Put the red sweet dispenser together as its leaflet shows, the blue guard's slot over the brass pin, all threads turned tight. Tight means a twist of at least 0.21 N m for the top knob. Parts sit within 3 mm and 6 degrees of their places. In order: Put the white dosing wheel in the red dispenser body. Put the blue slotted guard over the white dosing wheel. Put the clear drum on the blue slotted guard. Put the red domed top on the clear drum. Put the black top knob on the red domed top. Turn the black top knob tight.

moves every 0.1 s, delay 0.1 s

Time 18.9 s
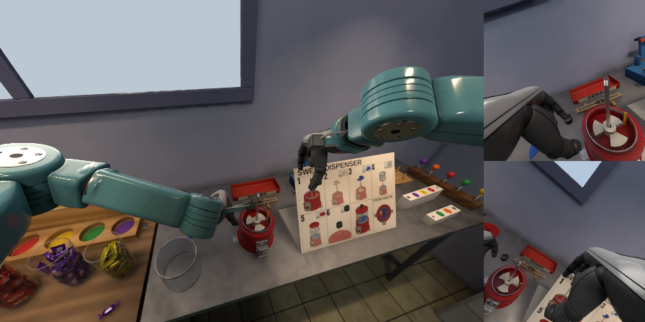C535 R540568326493600500493500600038t515510624i516583625m506544575e615520278 L494607330536593512531500405027t515483624i515424626m507456574e414542296

R451533496499495505500 L454480493498518506500e446477467
R452533499500494506500 L455479493498518506500e451480463
R453534500500494506500 L455479493499518506500e455482459
R455535501499494506500 L455479493500518506500
R456537504499494506500 L458480494500517506500
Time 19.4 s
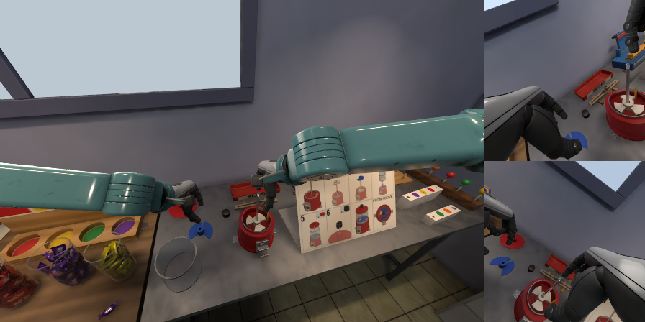C535 R514586325484599497483500598038t515510624i516583625m506544575e599527292 L470596325527596500499501400027t515483624i515424626m507456574e389532276

R456538506499493506500e469527519 L463483495500515505500
R457539507499493507500e471527515 L471487496500512504500
R459540508499493507500 L479491497500508503500
R461541509499493507500 L488494498500505502500
R463544510499493506500 L495498499
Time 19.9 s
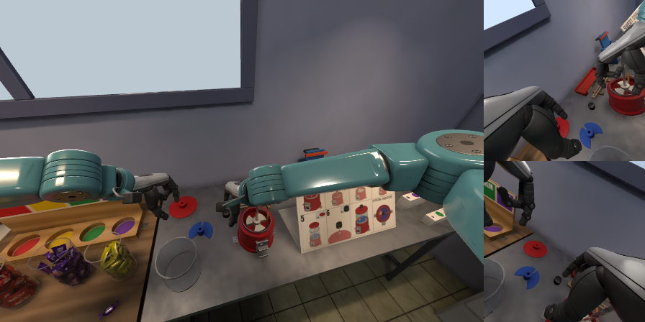C535 R494604328475597492472501596038t515510624i516583625m506544575e586539299 L456591323521598497481501402027t515483624i515424626m507456574e380531263

R464544512499493506500e471535504
R464544513498493507500e470533502
R466542513498494507500e469532499
R470539512499494506500e470529497
R476531510499495505500
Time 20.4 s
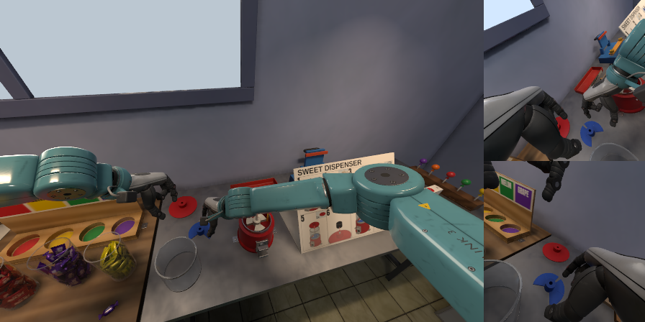C535 R473628333466593484459501591038t515510624i516583625m506544575e566559301 L456590323521598496480500402027t515483624i515424626m507456574e379531262

R483523508499497503500
R491513506500499502500
R497505503
hold
hold
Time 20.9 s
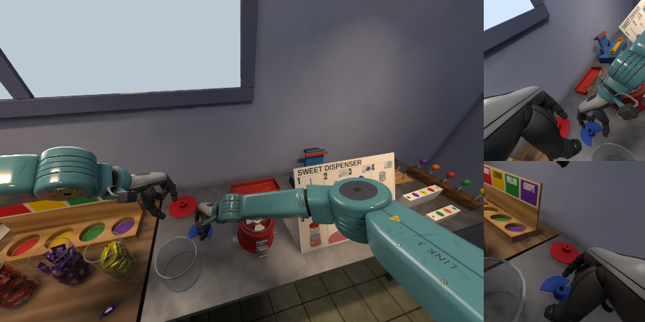C535 R468634335463591482456500590038t515510624i516583625m506544575e561564300 L456590323521598496480500402027t515483624i515424626m507456574e379531262

hold
hold
R501500501
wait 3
R497506507t500505500i500495500
R495513513
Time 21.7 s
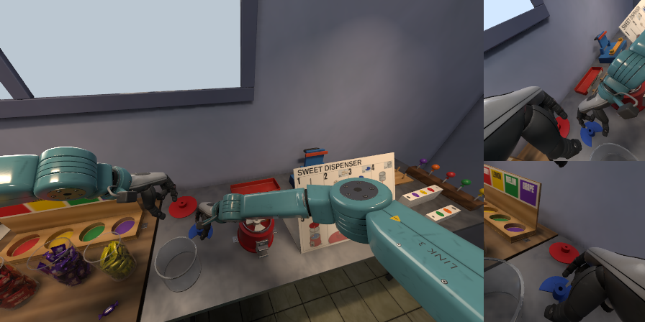C535 R468634336463591482456500590038t515510624i516583625m506544575e560564299 L456590323521598496480500402027t515483624i515424626m507456574e379531262

R494518515t500505500i500495500e484516493
R495519513t500504500i499495500e486522491
R498519507t500504500i500495500e490522490 L500500500
R499516503i500495500e494518492
R499510501t500504500i500495500e497511495
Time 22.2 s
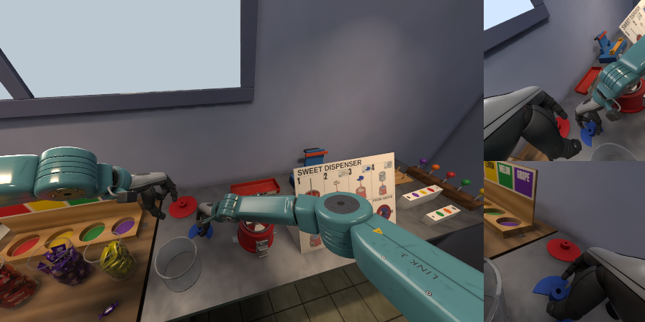C535 R466644341463591482456500590027t515517624i515574625m506544575e553573295 L456590323521598496480500402027t515483624i515424626m507456574e379531262

R500504501t500504500i500495500e499505498
Rt500504500i500495500 L500500500
Rt500504500i500495500
Rt500504500i500495500
Rt500505500i500495500
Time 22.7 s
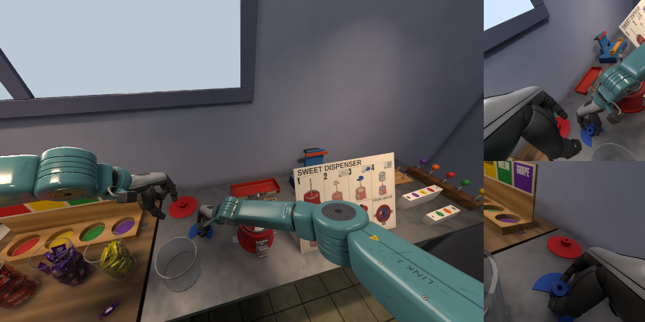C535 R466645342463591482456500590018t515523624i516567625m506544575e553574295 L455590323521598496480500402027t515483624i515424626m507456574e379531262

Rt500505500i500495500
Rt500501500i500499500
Rt500504499i500495499m500500499
Rt500509498i501491497m500500497
Rt501512497i502488496
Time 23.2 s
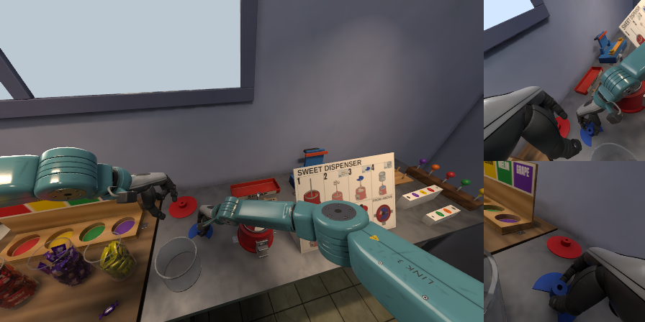C535 R466645342463591482456500590014t515525625i515564626m506544574e553574295 L455590323521598496480500402027t515483624i515424626m507456574e379531262

R500496500m500500497
R500488500t501513497i502489497m500500497e506500501
R502476501500502500500i501489497m500500497e512496504
R505466501500507500500m500500497
R508458503500513500500
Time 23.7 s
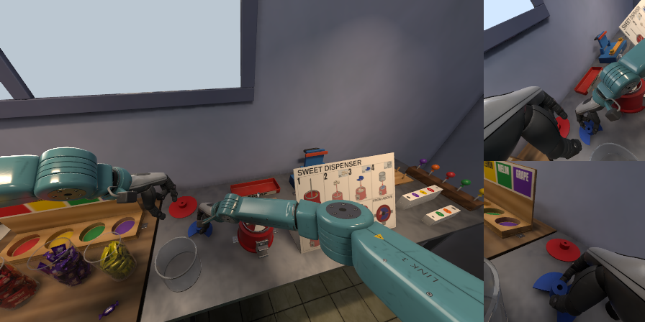C535 R467639342463591483458500591012t515526624i516563625m506544569e558572296 L455590323521598496480500402027t515483624i515424626m507456574e379531262

R510456504500517500500m500500497
R512456505500519500500
R512457504500519500500m500500497e510481506
R512457504499519500500
R512456504499520500500m500500497
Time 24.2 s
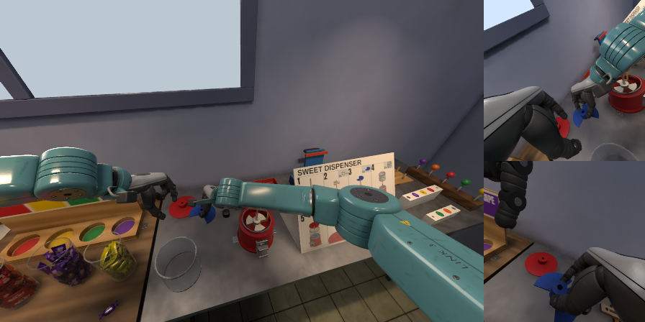C535 R472618344459591494485499599012t516526624i515563625m507544566e564566299 L455590323521598496480500402027t515483624i515424626m507456574e379531262

R513457504500520499500
R514458502500519499500e499478505
R517459499500519500500e501478504
R521460497499520500500e502472504
R526463494499520499500e504473503
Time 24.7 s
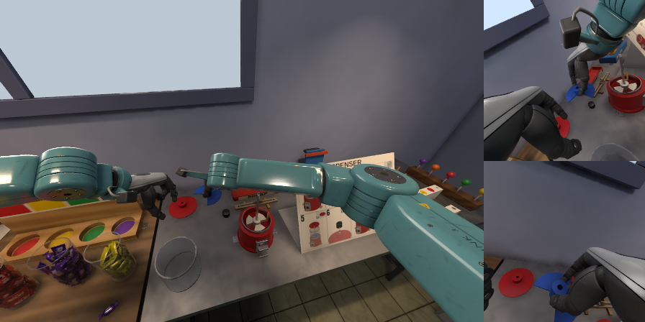C535 R480594346460591510524500597012t516526624i515563625m507544563e566552302 L456590323521598496480500402027t515483624i515424626m507456574e379531262

R530467491499520499500e509477501
R534473490499519499500
R537481489499519499500
R539491490499520499500e517489499
R542502491499520499500e520483498
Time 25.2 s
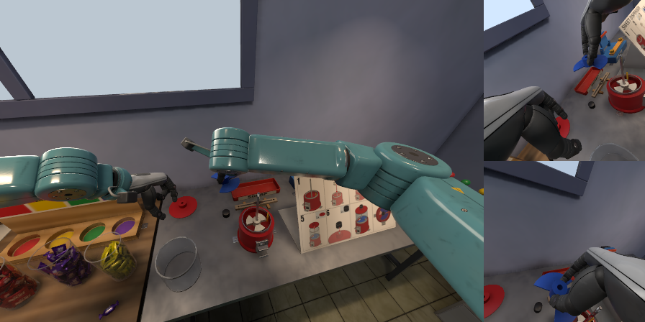C535 R497579342466591523556500583012t516526624i515563625m507544563e572545302 L455590323521598496480500402027t515483624i515424626m507456574e379531262

R543509492499519499500e522488497
R540513493499517499500e520492497
R532513495499514499500e516492497
R523510497499510499500
R513505497499506500500
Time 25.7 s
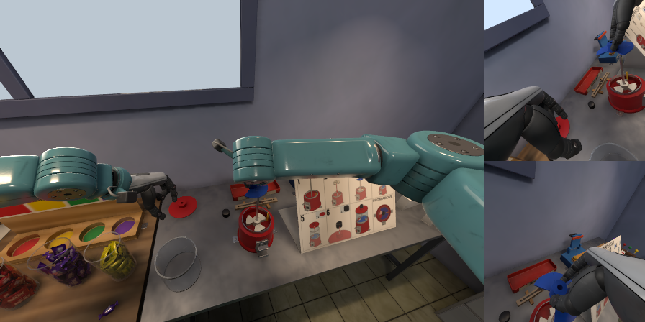C535 R516583339474591532577500564012t516526624i515563625m507544563e581540301 L455590323521598496480500402027t515483624i515424626m507456574e379531262

R506503498
R501501500
hold
hold
hold
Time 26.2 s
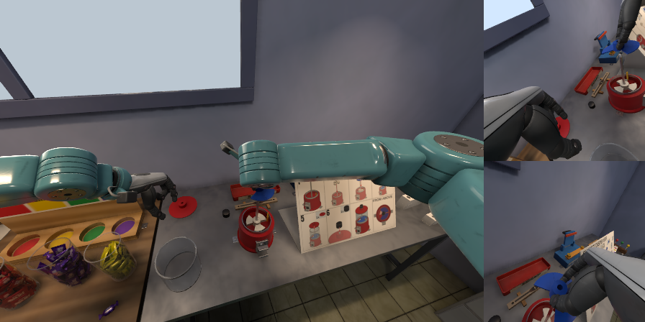C535 R519584338475591533580500560012t516526624i515563625m507544563e582540300 L455590323521598496480500402027t515483624i515424626m507456574e379531262

hold
R500500500500497500500
R500501500500495500500
R501501499500492500500
R501501499500491500500
R501503499500492500500
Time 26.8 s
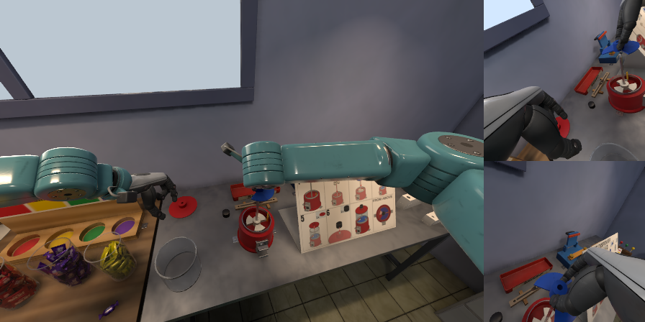C535 R519585338473591530575500567012t516526624i515563625m507544563e586540299 L456590323521598496480500402027t515483624i515424626m507456574e379531262

R501506500500494500500
R500508500
R500509500
R500510500
R500512500
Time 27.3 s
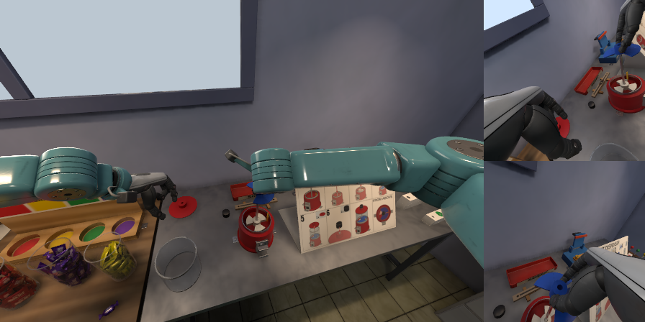C535 R520588338471591528570500572012t516526624i515563625m507544563e588543299 L455590323521598496480500402027t515483624i515424626m507456574e379531262

R500516500
R500521500e500508500
R500529500e499512500
R500534500e498517500
R500536500t500512497i502488497m500501500e498520500
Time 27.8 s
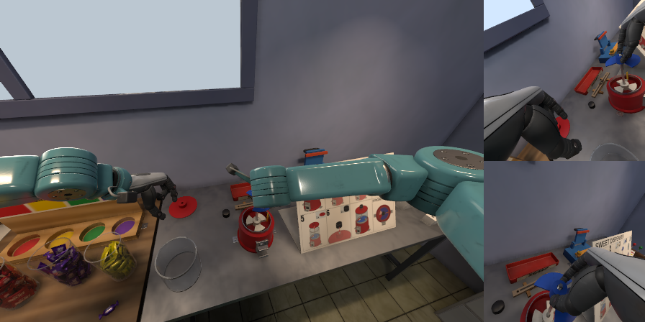C535 R520600338471591528570500572012t516526624i515563625m507544563e587549299 L455590323521598496480500402027t515483624i515424626m507456574e379531262

R500533500e498518499
R500526499e498514499
R500517499
R500509500
R500503500
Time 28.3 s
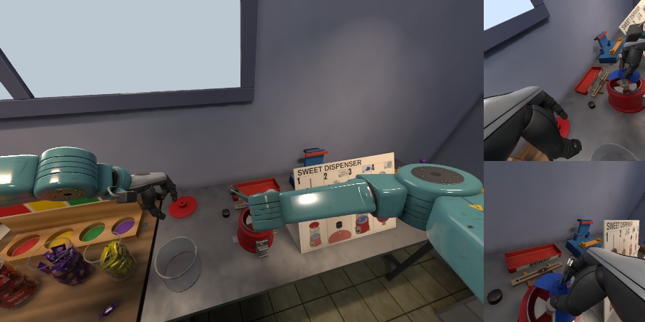C535 R520613338471591528570500571012t515527624i516563626m507545563e586555299 L455590323521598496480500402027t515483624i515424626m507456574e379531262

hold
hold
R500501500500502500500
R500502500500503500500
R500504500
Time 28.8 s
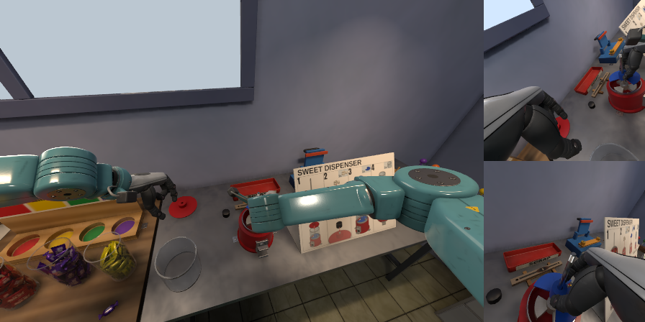C535 R520614337471591529571500570012t515527624i516563626m507545563e585556299 L455590323521598496480500402027t515483624i515424626m507456574e379531262

R500506500
R500511500
R500514500
R500514500
R500512500
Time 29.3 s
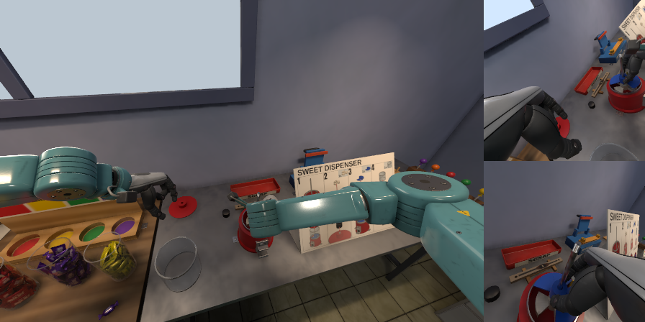C535 R520619338471591529572500570012t515527624i516563626m507545563e585559298 L455590323521598496480500402027t515483624i515424626m507456574e379531262

R500508500
hold
hold
hold
Lt500506501i500491499m499499505
Lt499523500i501473496m498490522
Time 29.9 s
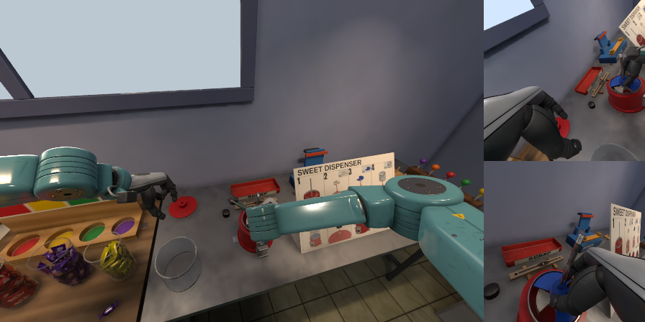C535 R520621338471591529572500570012t515526624i516563626m507545563e585560298 L455590323521598496480500402029t515484625i515422626m506456575e379531262

Lt499538494i504462491m497456540
Lt500541485i506459484m498423530
Lt499531483i505474487m499425509
Lt500518487i503484490m502454493
Lt501508493m501483493
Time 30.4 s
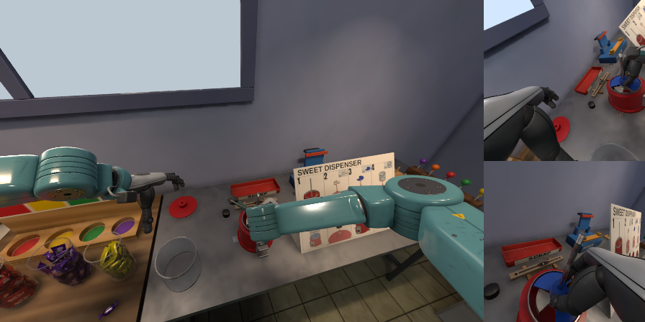C535 R520621338471591529572500570012t515526624i516563626m507545563e585560298 L455590323521598496480500402096t514533609i521373610m504374610e379531262

hold
Rt501509498i501491497 Lt501499500i500501500m500501501
Rt500503499i500497499 L500503497500503501500i500502501
Rt500499500i500501500 L499506494500506502500
Rt500499500i500501500 L499510489501510503500
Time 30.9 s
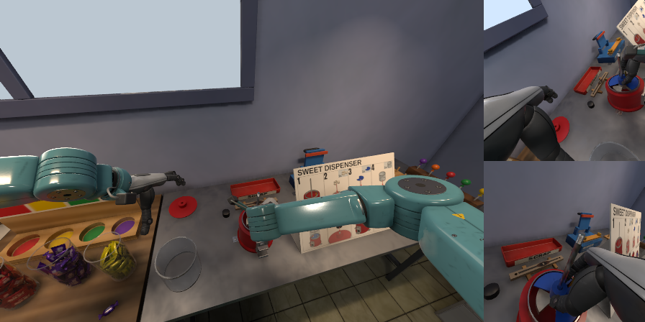C535 R520621338471591529572500570014t515525624i515564625m507545563e585560298 L455591322519598495476500403096t515535608i521372608m504372610e379532261

Rt500499500i500502500 L499514486501514503500
Rt500498500i500502500 L499517483501517504500
Rt500494500i500507500m500499502 L499518481502518504500
Rt500490500i500512500m500499506 L499518480502519504500
R500499500t501493500 L499519480502519504500
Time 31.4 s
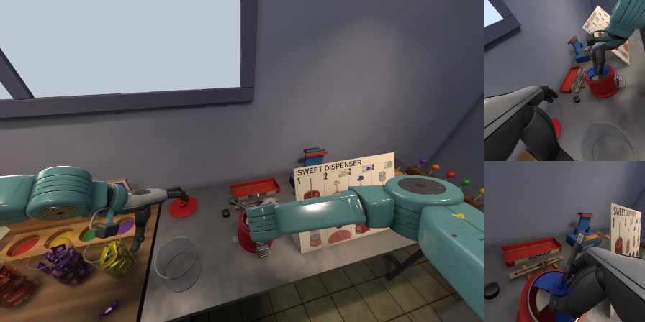C535 R520621338471591529572500570023t515519624i515572626m507544565e585560298 L454599313511599494449500414096t515535608i521372609m504372610e376536257

R502493498m500500506e502493501 L499519480503519504500
R506486495m500500506e504488501 L499519480503519504500e495512491
R510479490 L499519480503519504500e496514492
R513474486t500501500 L499520481503518503500
R521474480 L499524483503516503500
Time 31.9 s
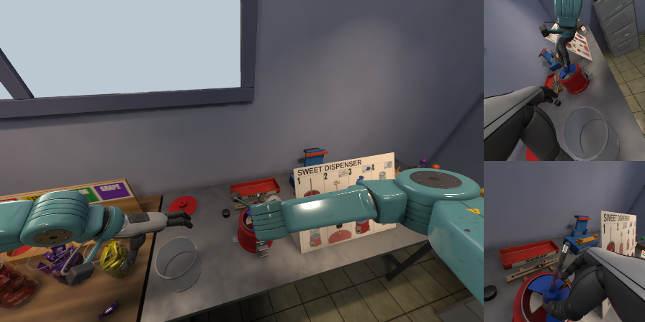C535 R523613334471591529572500570030t516516624i515578626m507544573e589555298 L454610303502600497423500436096t515535608i521372609m504372610e374542253

R529476476 L499528486503513502500
R537475481 L499526492502508501500
R541471491e541480480 L500520497
R543469499e543477475 L500511500
R542468503e540478472 Le501503500
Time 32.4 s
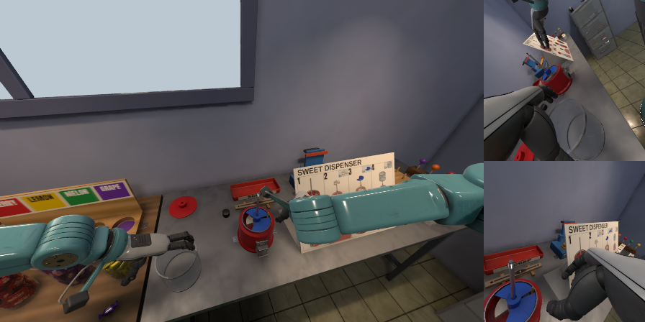C535 R542599326471591530572500570029t516517624i515578626m507544574e609546289 L453621299500600500415500447096t515535608i521372609m504372610e374545254

R542467502e537480468
R542467500
R541466497
R540466494
R535469492
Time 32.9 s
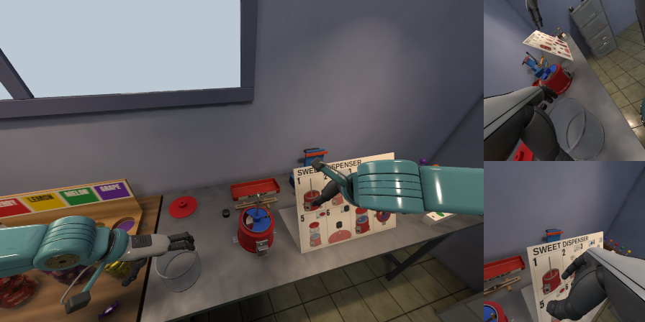C535 R561583326471591529572500570029t516517624i515578626m507544574e624539274 L453621299500600500416500446096t515535608i521372609m504372610e374546254

R530474492
R522482493
R514488494
R506494497
R502498499
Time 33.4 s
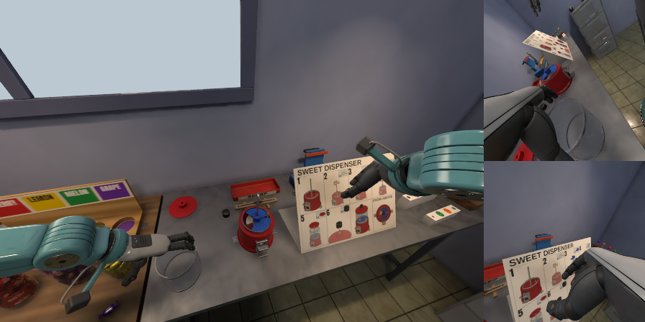C535 R573572322471591529572500570029t516517624i515578626m507544574e634537259 L453621299500600500416500446096t515535608i521372609m504372610e374546254

hold
hold
L504503507
L507507514
L508512516
L506515513
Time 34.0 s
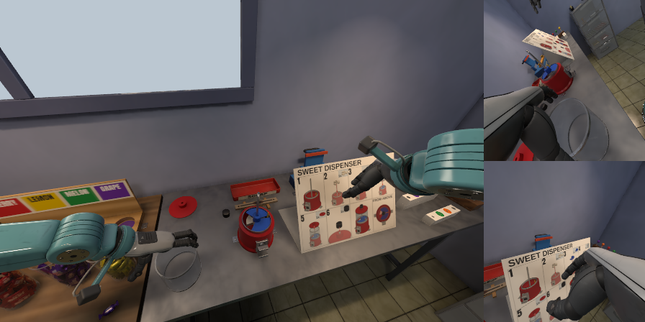C535 R573572322471591529572500570029t516517624i515578626m507544574e634537258 L455623303500600500416500446096t515535608i521372609m504372610e376546257

L503516507
L501514503
L500508500
hold
L500500500
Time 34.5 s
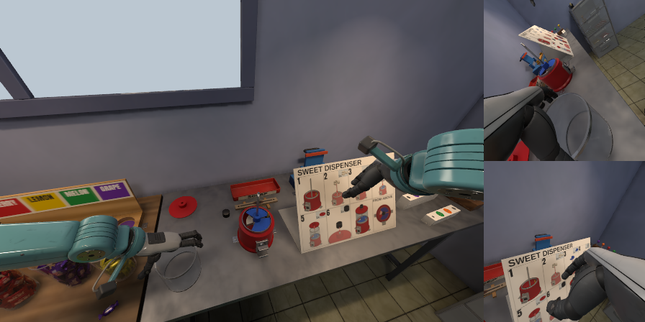C535 R573572322471591529572500570029t516517624i515578626m507544574e634537258 L456629306500600500416500446096t515535608i521372609m504372610e379548263

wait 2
Lt500496505i500505505m500505505
Lt500490509i500510509m500510509
Lt500489508i500512509m500512509
Lt500490505i500514509m500513508
Lt500494503i500501500m500513507
Lt500499501i500498498m500512505
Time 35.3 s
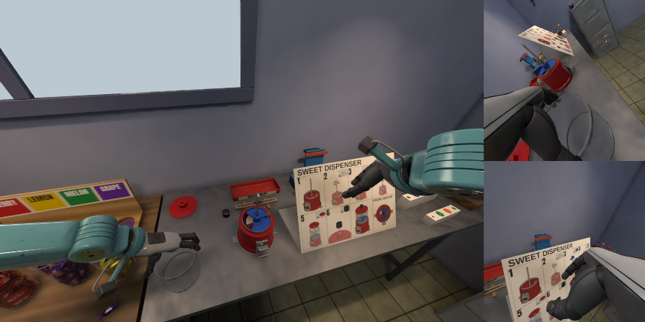C535 R573572322471591529572500570029t516517624i515578626m507544574e634537258 L456629306500600500416500446096t515524616i521384618m504384620e379548263

Lt500508496i500503502m500499500
Lt500502498i500509505m500499499
Li500510505m500499499
Lt500493503i500510504m500504501
Lt500493503i500508503m500505502
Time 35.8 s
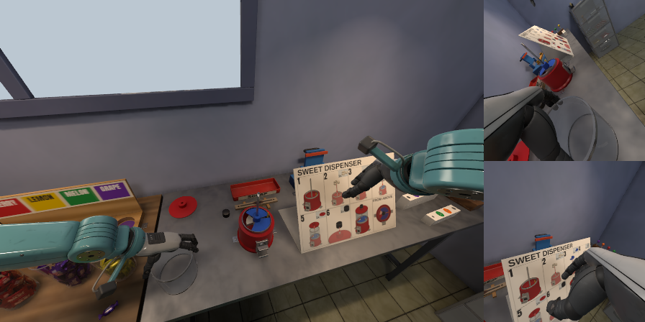C535 R573572322471591529572500570029t516517624i515578626m507544574e634537258 L456629306500600500416500446096t515524616i521391622m504390623e379548263

Lt500492503i500508503m500505502
Lt500492503i499510504m500505502
Lt500492503i499513504m500505501
Lt500490503i499516505m500506501
Lt499489503i499518505m500506501
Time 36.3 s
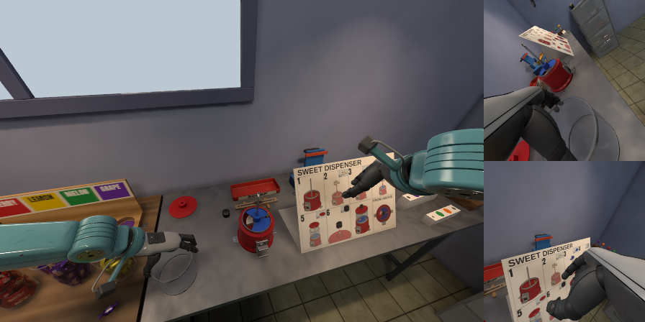C535 R573572322471591529572500570029t516517624i515578626m507544574e634537258 L456629306501600500416501446096t516519619i521391623m504395625e379548263

L500497500
L500489500t498488503i499520505m500507501
L505476502500498501500
L512463503500495500500t498487504i499521506m501508501
L520455505500492500500
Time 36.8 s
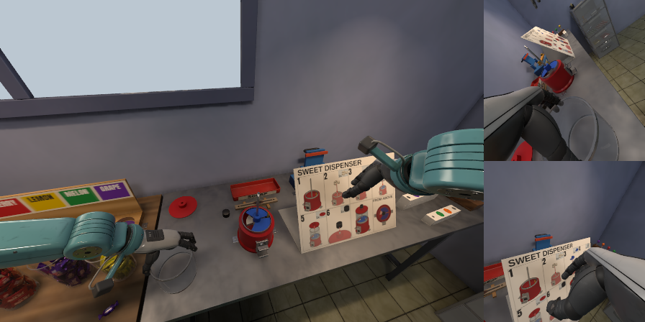C535 R573572322471591529572500570029t516517624i515578626m507544574e634537258 L457622306500600500417500445096t516518619i521391623m504395625e378545262

L526452507500490500500t498485504i499523506m501509501
L531452508500488500500t499483504i499522506e516479525
L532452508500487500500t499481504i499523506e520476528
L532451508500488500500e524473528
L531451507500488500500t499482504i498525506m501511501e527471527
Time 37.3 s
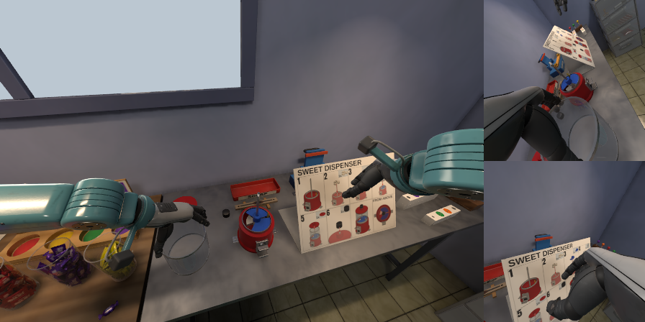C535 R573572322471591529572500570029t516517624i515578626m507544574e634537258 L472597309500600500429500429096t516518620i522390622m504395625e386535274

L531451508500487500500e529467524
L532452508500487500500e534465522
L531453508500488500500
L528457506500489500500
L522465505501492499500
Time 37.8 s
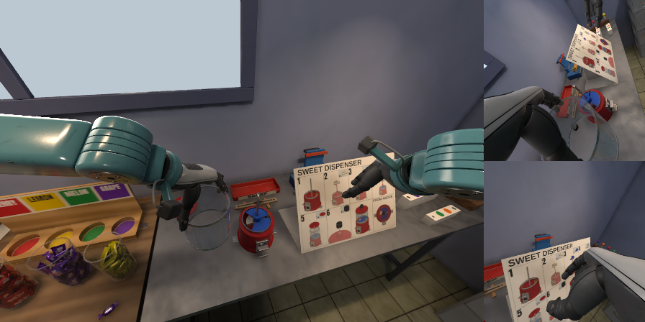C535 R573572322471591529572500570029t516517624i515578626m507544574e634537258 L488573313499600500447499415096t516518620i522391623m504395625e403518284

L515476504501494499500
L508486502
L504494501500499500500
Lt498483503i498525506
hold
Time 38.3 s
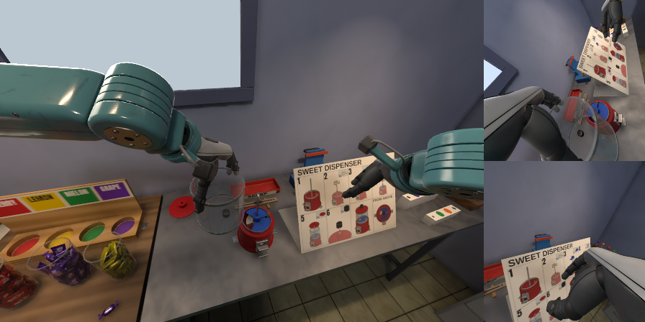C535 R573572322471591529572500570029t516517624i515578626m507544574e634537258 L493564315500600500453500412096t516518620i522391623m504395625e408514285

hold
B503496500
Lt498485503m501512501 B510488500
L501500501 B521477500
B531467500
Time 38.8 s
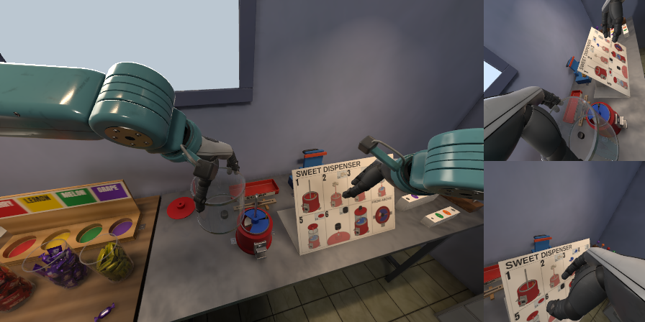C535 R574572322472591530572500570029t516517624i515578626m507544574e635537259 L494563315500600501453501412096t516518620i522390622m504395625e409514286

B536461500
B536460500
B533464500
B526473501
Lt497486503i499526506 B515484501
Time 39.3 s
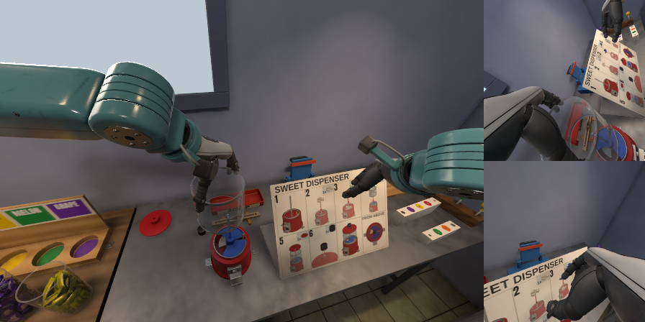C535 R573573322471591529572501570029t516517624i515578626m507544574e633537258 L493564315500600500453500412096t516518620i522390622m504395625e407514285

hold
hold
hold
hold
hold
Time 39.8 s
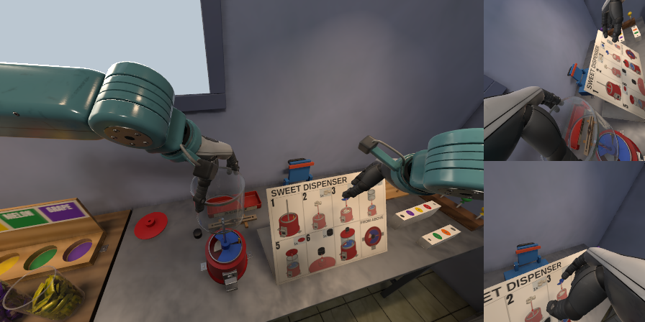C535 R573572322471591529572500570029t516517624i515578626m507544574e634537258 L493564315500600500453500412096t515518620i522391623m504395625e408514285

hold
Lt498486503i498526506
hold
hold
L500507500
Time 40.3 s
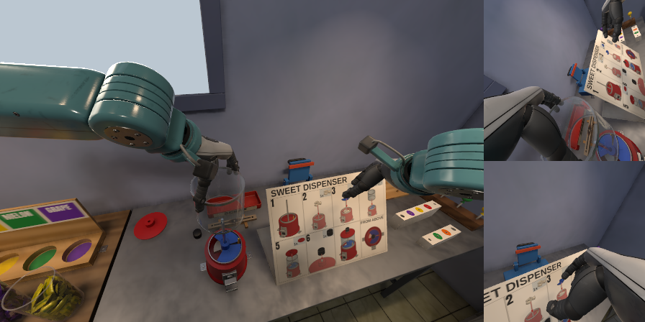C535 R573572322471591529572500570029t516517624i515578626m507544574e634537258 L493564315500600500453500412096t515518620i522390623m504395625e408514285

L500516500501500499500
L500527500
L500535500
L501540500
L500542499e502521509
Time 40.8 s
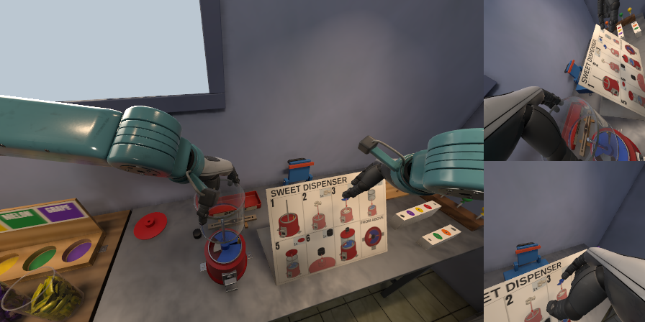C535 R573572322471591529572500570029t516517624i515578626m507544574e634537258 L494578315501600501453501412096t515518620i522390623m504395625e408521289

L500543500t499486503i497528506e502521509
L500542500e502523508
L500538500e502522507
L500531499501500500500
L500523499
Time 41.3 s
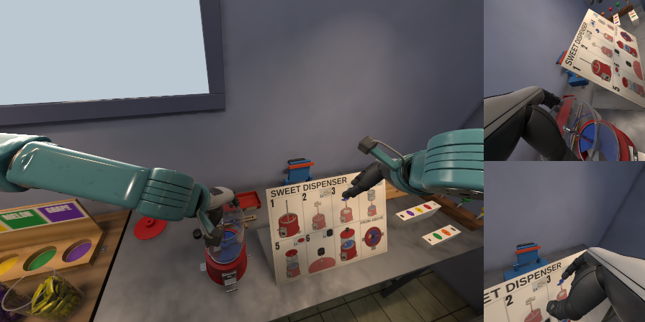C535 R573573322471591529572500570029t516517624i515578626m507544574e634537258 L494597315501600501453501412096t516518620i521391623m504395625e409531292

L500515500
L500510501
L500508500
L500507500
L500506500
